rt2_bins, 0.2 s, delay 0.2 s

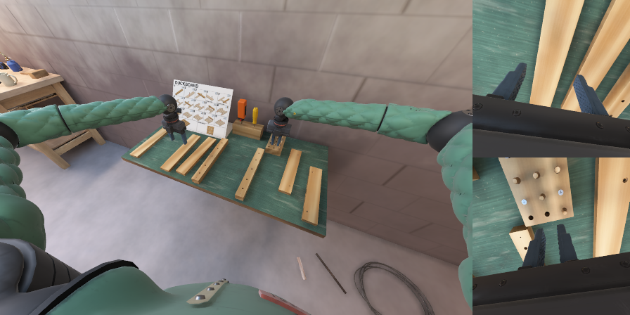R 824 -72 88, 0 0 -100, -22 -98 0, 19. L 746 451 93, 0 0 -100, -21 -98 0, 73. Base. Head 11 45. Camera 144 18 647, 68 13 -72, 18 -98 0

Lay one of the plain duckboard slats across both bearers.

0 129 126 125 128 128 128 210 128 128 128 128 128 128 86 128 128 128 128 128
